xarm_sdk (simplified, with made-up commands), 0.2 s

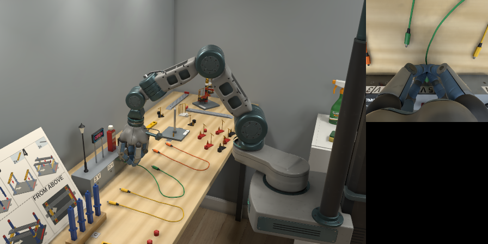R 625 -23 48, 9 -1 -100, 79 61 7, 3, tips 0 -9 159, 9 0 159, 0 13 156, -14 0 156. Base. Camera 145 1154 780, 22 -89 -41, -97 -25 2
arm.set_servo_cartesian([625.2, -23.1, 47.5, 176.2, 3.8, 127.2])
arm.set_gripper_position(16)
arm.move_thumb(0.0, -8.7, 159.3)
arm.move_index(8.8, 0.0, 159.5)
arm.move_middle(0.0, 13.3, 155.8)
arm.move_ring(-14.3, 0.0, 155.6)
base.move(0.0, 0.0, 0.0)

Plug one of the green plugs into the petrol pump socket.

arm.set_servo_cartesian([629.2, -24.4, 48.4, 176.1, 3.8, 127.2])
arm.set_gripper_position(0)
arm.move_thumb(0.0, 19.9, 140.0)
arm.move_index(-29.2, 0.0, 129.5)
arm.move_middle(0.0, -17.2, 134.0)
arm.move_ring(15.9, 0.0, 134.5)
